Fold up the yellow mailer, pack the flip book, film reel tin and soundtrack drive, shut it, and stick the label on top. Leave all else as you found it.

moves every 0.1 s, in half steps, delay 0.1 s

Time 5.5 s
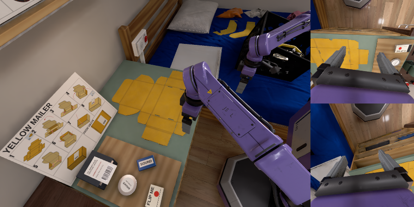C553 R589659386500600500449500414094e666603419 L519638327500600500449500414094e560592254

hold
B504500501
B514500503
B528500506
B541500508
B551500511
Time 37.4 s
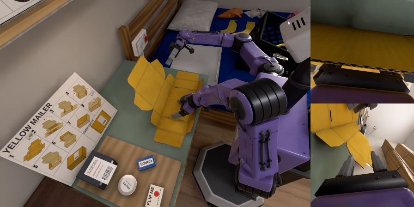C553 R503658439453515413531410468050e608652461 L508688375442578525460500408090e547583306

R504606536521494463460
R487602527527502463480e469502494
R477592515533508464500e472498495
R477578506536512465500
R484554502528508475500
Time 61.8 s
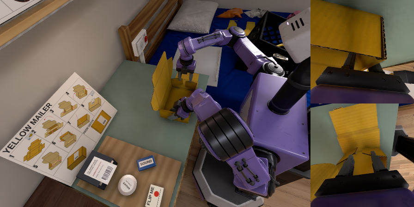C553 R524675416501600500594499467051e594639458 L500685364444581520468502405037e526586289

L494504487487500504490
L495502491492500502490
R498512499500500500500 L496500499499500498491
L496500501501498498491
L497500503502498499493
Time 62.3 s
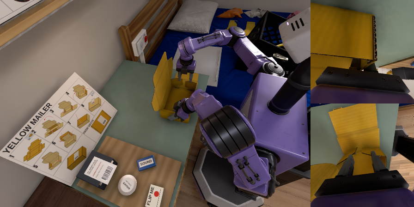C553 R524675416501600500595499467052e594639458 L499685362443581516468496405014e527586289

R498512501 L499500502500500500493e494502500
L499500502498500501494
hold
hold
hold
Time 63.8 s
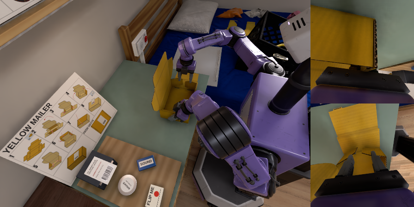C553 R524675416500600501594500467052e593639458 L500687362445582517468499405014e525587290

hold
hold
R495492504500498500478 L495516504
R496476514 L495514504
R500478546501498502500
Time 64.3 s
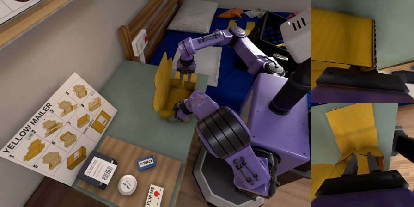C553 R524674415501600501595500468030e593639458 L500687362446582516469498405014e525587290

R512494565
R513532553e535532515
R503560518500498500510e515536508
R483562463e476528496
R472544423500500500535e446514484
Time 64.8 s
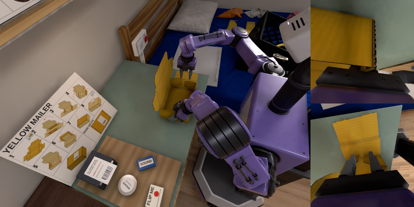C553 R526677423500600501595500469040e598641459 L500687362446582517468498405014e525587290

R466524400
R466512400500500500524
R464508410
R462504425498500501500
R465502448
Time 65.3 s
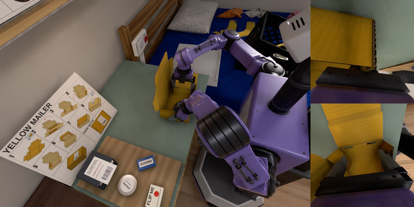C553 R519681405500600501595500469094e586641455 L500687362446582517468498405014e525587290

R470502467e463502479
R481502483
R495502491
R516502491
R534502488
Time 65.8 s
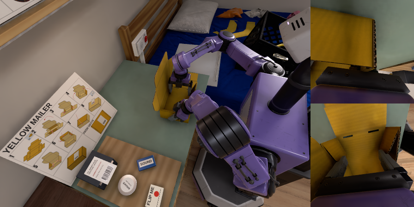C553 R515681399500600501595500469094e579641451 L500687362446582517468498405014e525587290

R533502491
R520502497500500500476
R501500510
R489498528499500498490 L493512498
R493492556499500498490e525508514 L494502500502496506500
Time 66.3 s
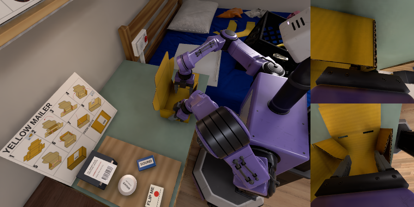C553 R520681398499600500595501468065e582640453 L500687362446582518467498406014e525587290

R508490581500500500490e548508524 L496492499505496505500
R525486603500500500460e569512532 L495490497
R534484613502504499460e580510534 L496490495
R532490601502522499490e572504526 L497494490
R527502582502544499486 L497498488500500500500
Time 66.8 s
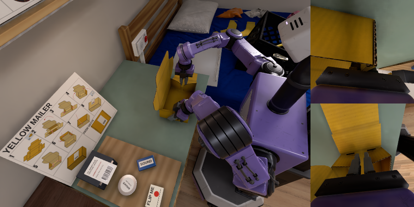C553 R523679415500600500595500467014e591642457 L499686362444581518469500405014e526586289

R522510564501562498500 L494500487
R518514557501570498500 L494500487
R517514553501572498500 L497502490
R517514553501574498500 L498504494
R518514551502574499500e535500507 L499512498
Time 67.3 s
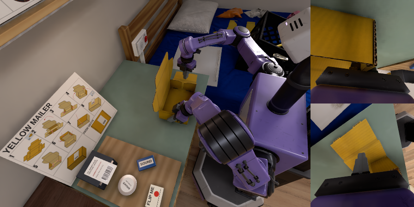C553 R527681428501600501573500432000e602641460 L498686359444581518469500405014e526586286

R519514553502574499500e535506507 L499520498
R518516551501574498500 L499520498
R517516553499574498500
R516516551499574498500 L501516498
R517514551502574499500
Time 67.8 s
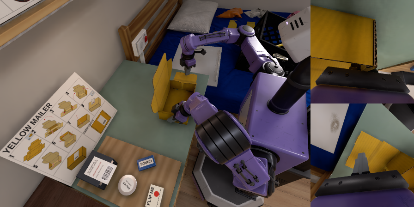C553 R530684438502600500531500405000e608641461 L498687360446582518469500405014e525587286

R517514551502574499500
R516514550501570498500
R512510542499558498500
R509508531499544498500
R505504519
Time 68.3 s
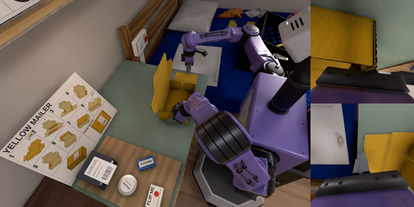C553 R534686448503600499485500401000e614640461 L498687360446582518469500405014e525587287

hold
hold
R500500500502502499500
Re498506501
hold
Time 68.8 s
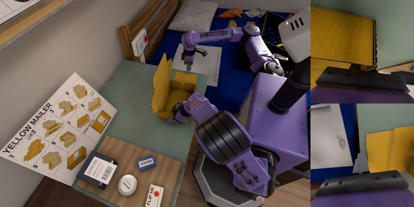C553 R534687449503600499477500403000e615640461 L498687360446582518469500405014e525587286

R498500501500500500500
R498500501
hold
R498504501
R494514502
R488526503498498501500
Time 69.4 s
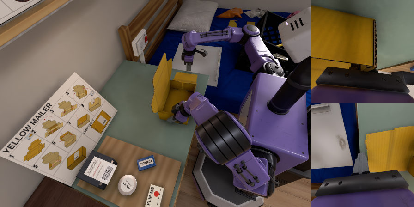C553 R534687449503600500477500403000e615641462 L498687360446582518469500405014e525587286

R487528499
R490522494
R493512490
R494504485
R494502485
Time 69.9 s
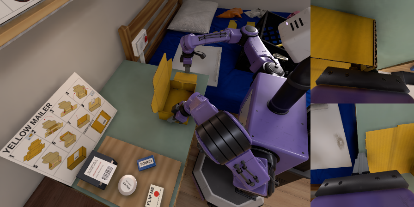C553 R533691449503600499478500403000e614642462 L498687360446582518469500405014e525587286

R494500487
R495498491502500506500
R495494491501500512500
R498490492502500516500
R498488492503502520500
